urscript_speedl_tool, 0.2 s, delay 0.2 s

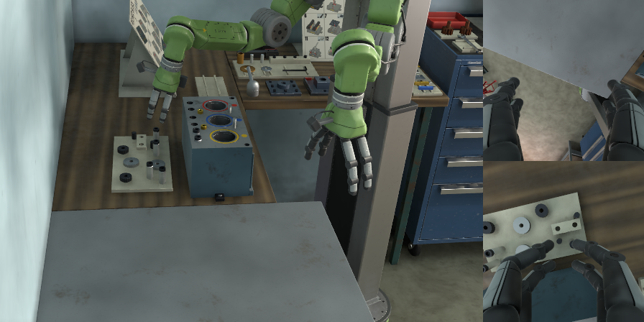R -185 899 1760, -24 97 2, 7 0 100, 26, tips 18 -21 147, 18 21 146, -18 21 146, -18 -21 147. L 240 726 1215, 0 100 0, -52 0 85, 126, tips 18 74 147, 18 -74 147, -18 -74 147, -18 74 147. Base. Camera 1017, 3 51 86, 100 -6 0

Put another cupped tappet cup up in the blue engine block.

speedl(in_tool([0.019, 0.025, 0.050, -0.04, 0.00, 0.15]), a=5) # right
rq_move(203) # right
set_thumb([0.000, 0.000, 0.000]) # right
set_index([0.000, 0.000, 0.000]) # right
set_middle([0.000, 0.000, 0.000]) # right
set_ring([0.000, 0.000, 0.000]) # right
speedl(in_tool([0.000, 0.000, 0.000, 0.00, 0.00, 0.00]), a=5) # left
rq_move(0) # left
set_thumb([0.000, 0.000, 0.000]) # left
set_index([0.000, 0.000, 0.000]) # left
set_middle([0.000, 0.000, 0.000]) # left
set_ring([0.000, 0.000, 0.000]) # left
set_base([0.000, 0.000, 0.00])
